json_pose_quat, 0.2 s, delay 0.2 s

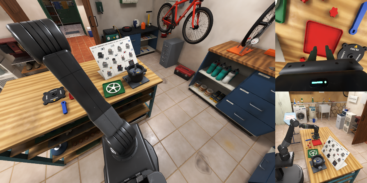R 587 235 101, 0 0 -100, -49 87 0, 29. Base. Camera -95 -27 586, 62 -24 -74, -36 -93 0
{"arm": {"position": [0.587, 0.235, 0.101], "rotation": [0.000, -0.254, 0.967, 0.002], "gripper": 0.029}, "base": [0.000, 0.000, 0.000]}

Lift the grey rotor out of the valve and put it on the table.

{"arm": {"position": [0.579, 0.137, 0.127], "rotation": [-0.001, -0.227, 0.974, 0.001]}}
